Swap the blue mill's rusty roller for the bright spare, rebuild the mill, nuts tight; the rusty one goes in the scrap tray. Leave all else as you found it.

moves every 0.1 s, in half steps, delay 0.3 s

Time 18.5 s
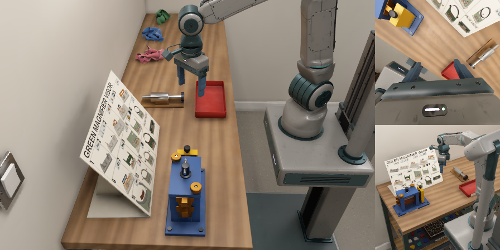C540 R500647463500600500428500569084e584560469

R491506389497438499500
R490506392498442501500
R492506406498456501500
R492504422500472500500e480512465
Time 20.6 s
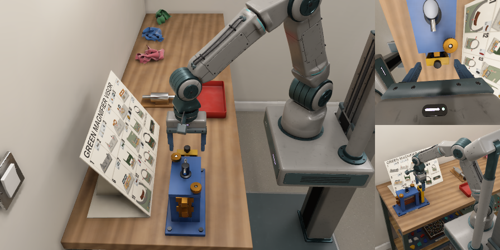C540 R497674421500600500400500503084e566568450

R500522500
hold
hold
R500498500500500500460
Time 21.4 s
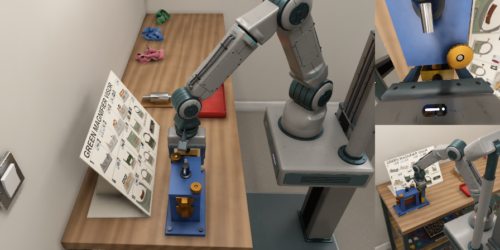C540 R497686421500600500400500503082e560572447

R500500500500500500490
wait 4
R499488503
R501476509e515492505
R498476527e515488512
R496488550e507490519
R483496566e496496524
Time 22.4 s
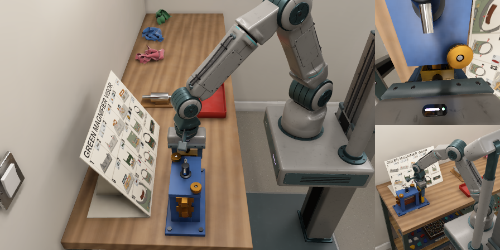C540 R497686421500600500400500503064e560571447

R467498571e485502524
R453498571e472508520
R448506567
R459522550
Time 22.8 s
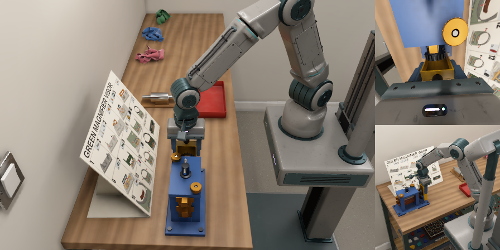C540 R496683429500600500400500503064e562570450

R476534530
R490534511
R497526502
hold
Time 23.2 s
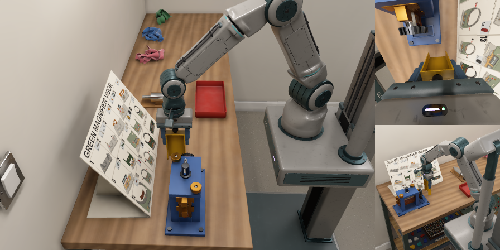C540 R486684442501600500400501503064e556572454

R502504499
hold
hold
R500502500500500500520
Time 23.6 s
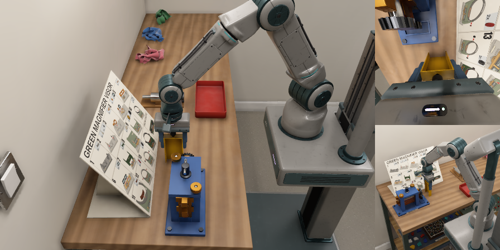C540 R485690443500600500400500503064e552574453

hold
hold
hold
R500486500
R500466500
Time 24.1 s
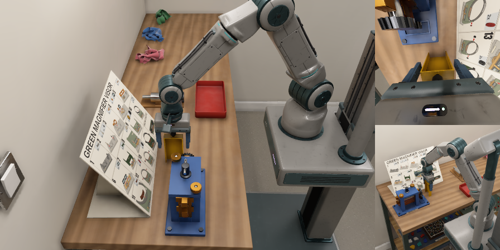C540 R485690443500600500400500503084e552574453

R500436500
R503408501
R503400501
R501414502
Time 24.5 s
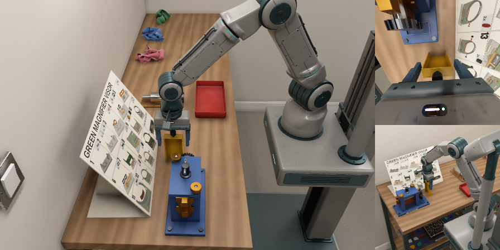C540 R485686443500600500400500503084e553573454

R500444496499516498460
R500470486499542498460
R503484479500564500470
R504488476500572500500
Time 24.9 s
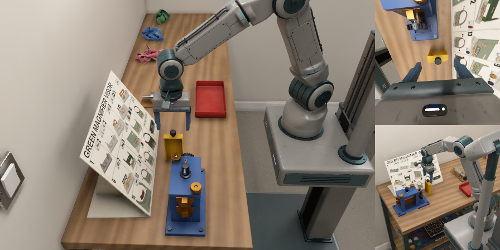C540 R485668443500600500400500504083e562568457

R503488475500580500500e510502475
R504488469500592500500e509504470
R505488463500602500500e511504469
R504486462500606500500e509504470
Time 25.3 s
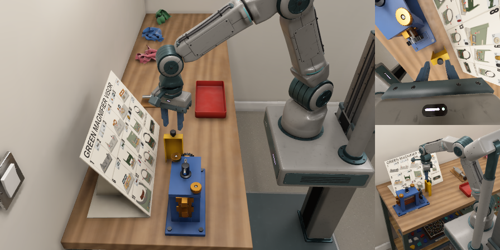C540 R486664439500600500411500545039e564568455

R502488463499606498500
R504490462499606498500
R504492462500608500500
R506492461500608500500
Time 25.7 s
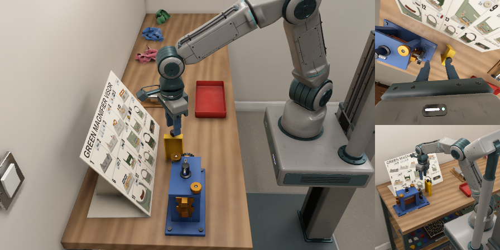C540 R486662432500600500460500592039e566568449

R506494461500606500500
R504494462500606500500e511510462
R504496462500608500500e511512457
R506496461499608498500e512514459
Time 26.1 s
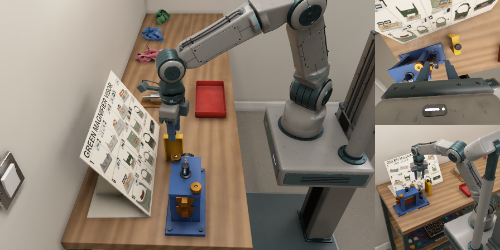C540 R487660425500600500524500597039e567569443

R504496462499602498500e511514462
R502496463500592500500
R504496466500572500500
R506496468500544500500
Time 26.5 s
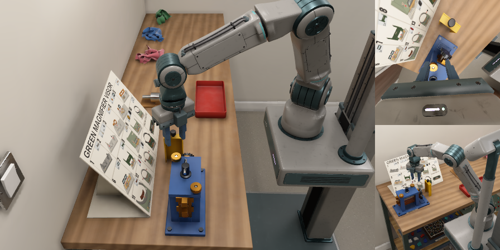C540 R488659417500600500583500556039e569572436

R503498479500522500500
R502500489
hold
hold
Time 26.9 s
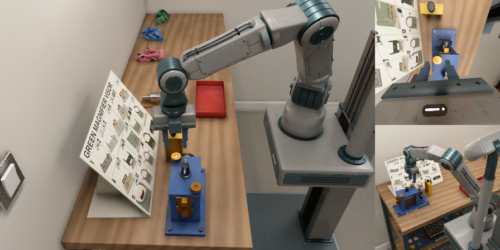C540 R489658410500600500600500507039e571574430

hold
hold
R498514501
R498528501
R498542501
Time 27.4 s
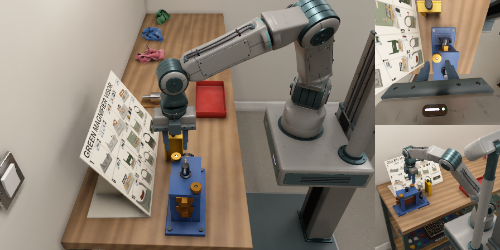C540 R489658409500600500600500505039e571575429

R500546500
R500542500
R500532500
R500518500
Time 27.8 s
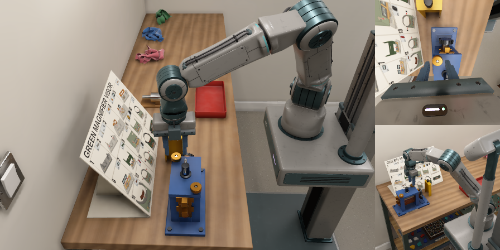C540 R489664409500600500600500505039e570576428

hold
hold
R500500500500500500461
hold
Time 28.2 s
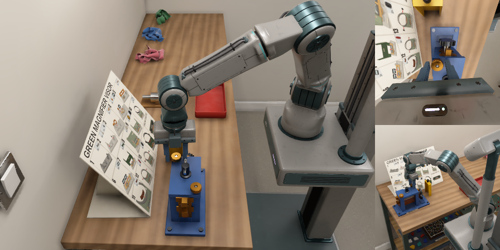C540 R489670409500600500600500505039e569577426

hold
R501500502
hold
hold
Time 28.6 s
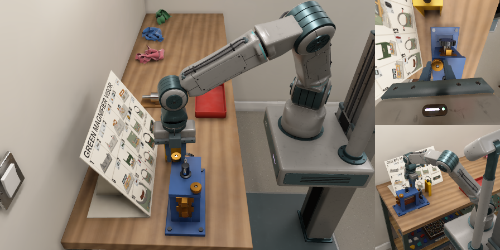C540 R489670409500600500600500505029e569577426

hold
R501500502500476500500
R501500502500446500500
R501500502500414500500
R501500502500394500500
R500500500500384500500e490490525
R500500500500382500500
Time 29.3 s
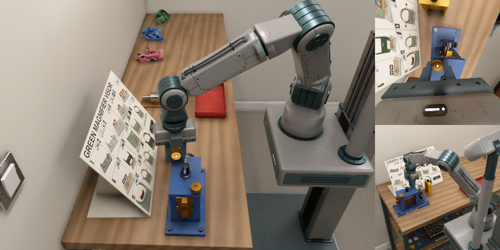C540 R489670409500600500598500521029e568577427

R498498501500382500500
R498498501500380500500
R498498501498380501500
R497498499498380501500
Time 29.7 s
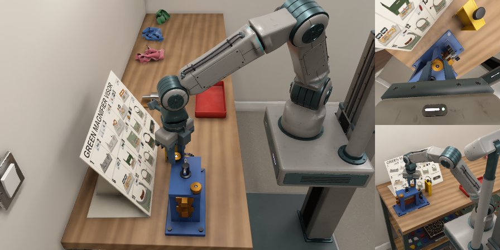C540 R489670409501600500556500583029e566575433

R497498499498382501500
R499498498498382501500e491496520
R499498498498382501500
R499498498498380501500
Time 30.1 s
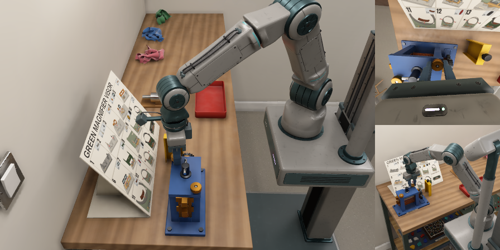C540 R489670409501600500478500597029e563573439

R499498498498380501500
R499498498498380501500
R499498498500382500500
R499498498500382500500
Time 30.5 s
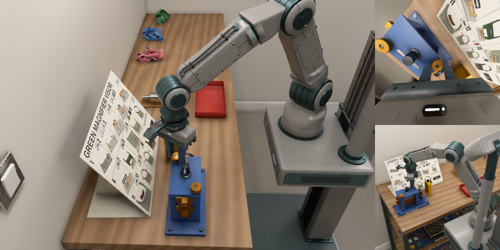C540 R489670409500600501419500559029e561573443

R501498497500380500500
R501498497500380500500e490500518
R502498499500380500500
R502498499500384500500
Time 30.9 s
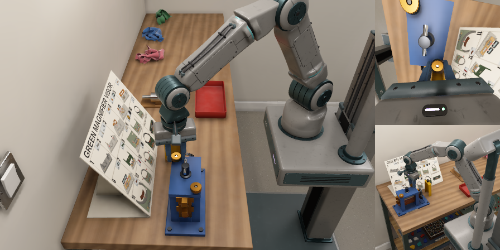C540 R489670409500600501404500471029e558572448

R502498499500402500500
R502498499500426500510
R502498499500458500508
R503500501500482500500
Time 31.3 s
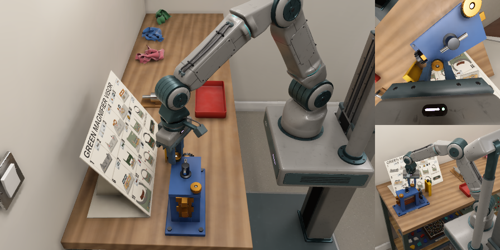C540 R489670409500600500447500415029e556572452

hold
R499500503500506500500
R500500500500528500500
R500500500500556500500
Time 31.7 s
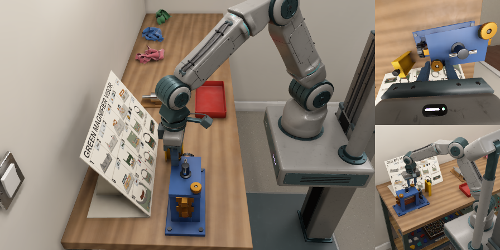C540 R489670409500600500490500401037e555572454

R500500500499588498500
R500498500499612498500e514498474
R500500500500624500500
R502500499500628500500
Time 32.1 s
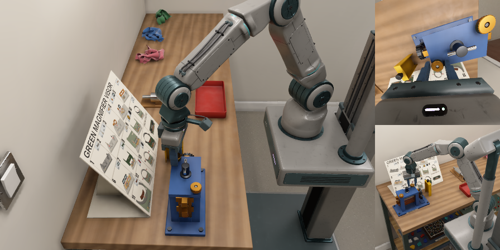C540 R489670409500600500472500404037e555572453

R500500500500628500500
R498500501500628500500
R500500500500628500500
R500500500500628500500
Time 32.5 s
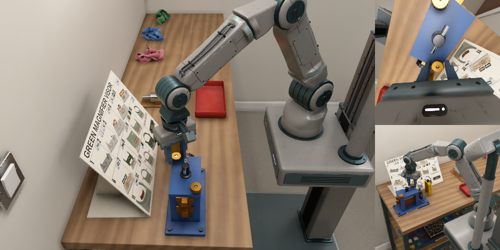C540 R489670409500600500411500454037e558572448

R501500502500628500500e515504471
R500500500500628500500
R502500499499626498500
R500498500499626498500
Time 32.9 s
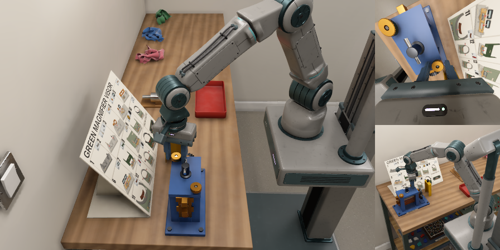C540 R489670409500600500404500529037e560572444

R499500503500628500500
R500500500500628500500
R502502499500628500500e516510466
R500500500499628498500
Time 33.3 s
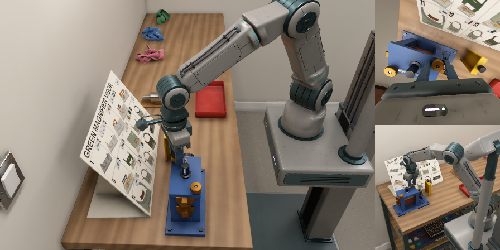C540 R489670409500600500472500596037e563573439

R500500500500628500500
R500500500500628500500
R500500500500626500500
R500500500499626498500e514516463
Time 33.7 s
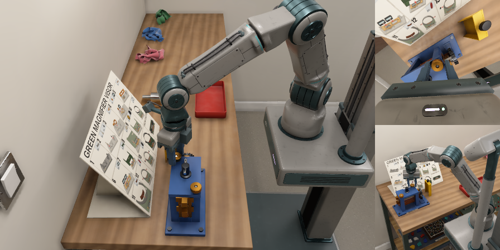C540 R489670409500600500547500588037e566575433

R500500500500628500500
R500500500500628500500
R502500499500628500500
R500500500500624500500
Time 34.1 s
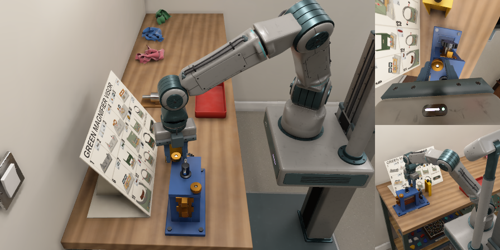C540 R489670409500600500598500521037e568577426

R500500500500606500500
R500500500500580500463e508520469
R501500502500546500500
hold
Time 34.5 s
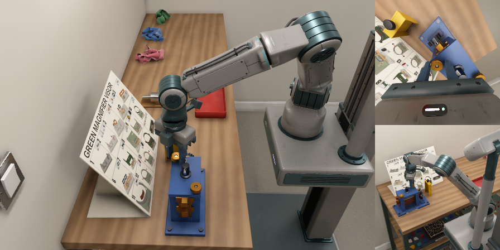C540 R489670409500600500578500438037e571581419

R502500499
hold
hold
R502500499499472498500
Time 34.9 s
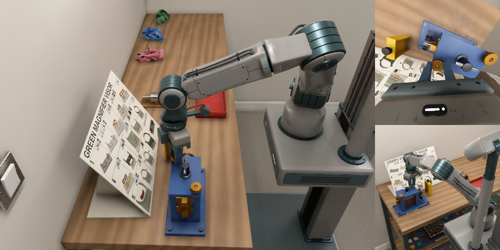C540 R489670409500600500540500408028e573584415

R502500499500442500500
R502500499500410500500
R502500499500390500500
R502500499500376500500
R502500499500372500500
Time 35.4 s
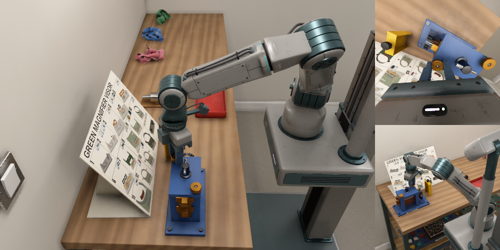C540 R489670409500600500555500416028e572583416

R502500499500374500500
R502500499500376500500
R500500500500374500500e488488529
R500500500500374500500
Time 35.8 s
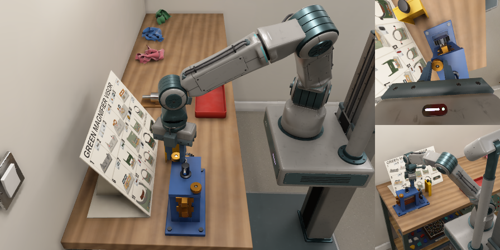C540 R489670409500600500598500481028e569578424

R500500500500376500500
R500500500500376500500
R500500500500376500500
R500500500500376500500
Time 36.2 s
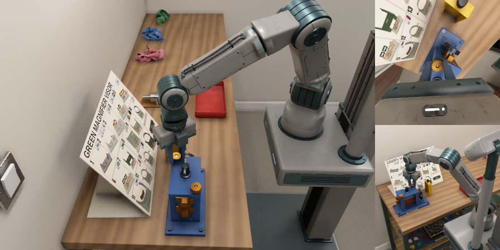C540 R489670409500600500579500562028e567575430

R500500500500376500500
R500500500500376500500
R500500500500376500500e491496520
R499500498498376501500
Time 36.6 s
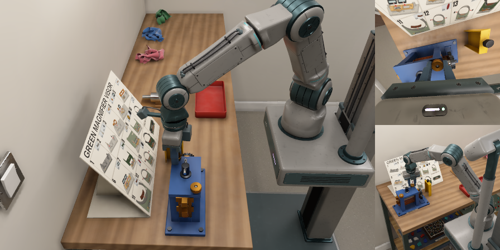C540 R489670409500600500516500599028e564574437

R499500498498376501500
R499500498500374500500
R500500500500374500500
R500500500500376500500
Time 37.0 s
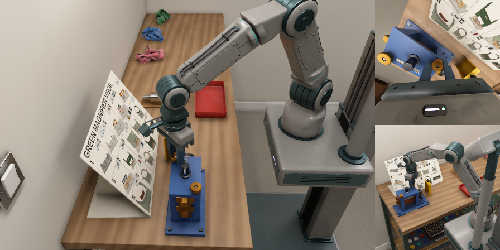C540 R489670409500600500428500570028e562573441

R500500500500376500500
R500500500500376500500
R500500500500376500500e490500518
R500500500500380500500
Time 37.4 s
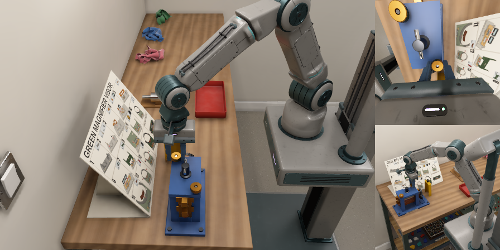C540 R489669409500600500400500501028e559572447

R500500500500398500500
R500500500500420500510
R500500500500454500509
hold
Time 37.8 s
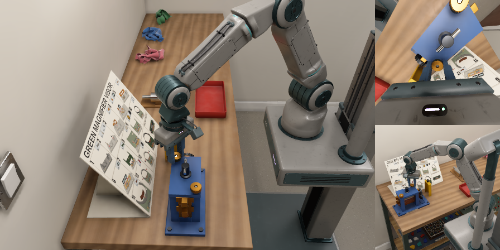C540 R489669409500600500441500419028e557572451

hold
R500500500500506500500
R500500500500528500500
R500498500500556500500
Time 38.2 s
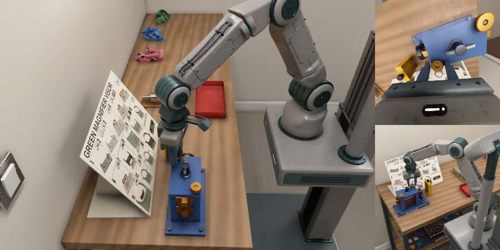C540 R489669409500600500475500403037e555572453

R500498500500588500500
R500500500500612500500
R502500499500624500500e516500473
R500500500500628500500
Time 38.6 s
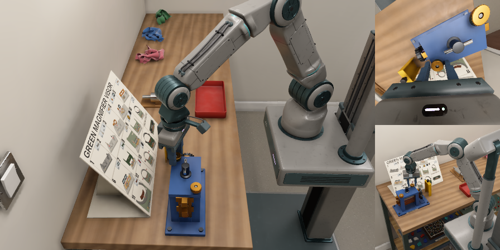C540 R489669409500600500457500410037e556572452

R501498502500628500500
R499500503500628500500
R500500500500628500500
R502500499500628500500
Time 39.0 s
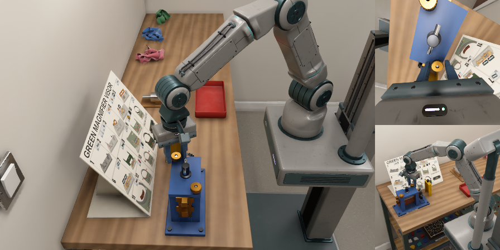C540 R489669409500600500405500468037e559572447

R500500500500628500500e515502471
R501500502500626500500
R500500500500626500500
R500500500500628500500
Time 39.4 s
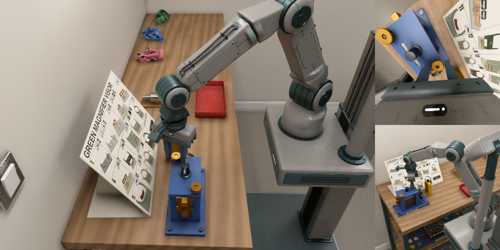C540 R489669409500600500415500553037e561573443

R500500500500628500500
R502500499500628500500e516508469
R500500500500628500500
R500500500500628500500
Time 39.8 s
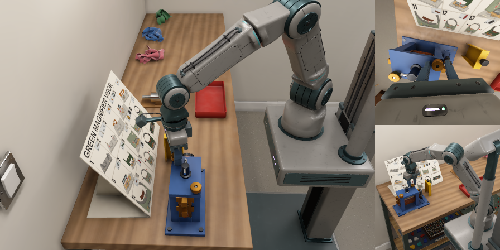C540 R489669409500600500487500599037e563573438

R500500500500626500500
R500500500500626500500e516514466
R500500500500628500500
R500502500500628500500
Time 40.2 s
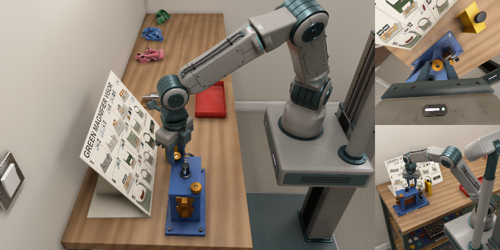C540 R489669409500600500568499573037e566575432

R500500500500628500500
R501500502500628500500e515520460
R500500500500628500500
R500500500500624500500
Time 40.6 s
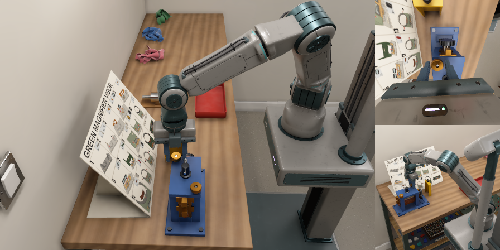C540 R489669409500600500600500494037e569578425

R498500501500604500500
R501500502500580500463
R500500500500546500500
hold
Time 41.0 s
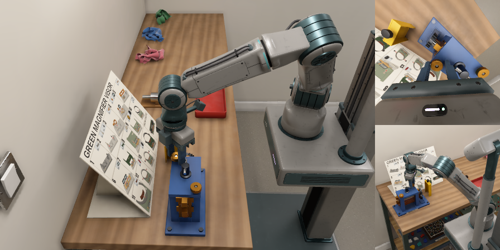C540 R489669409500600500560500420037e572582417

hold
hold
hold
R502500499500472500500
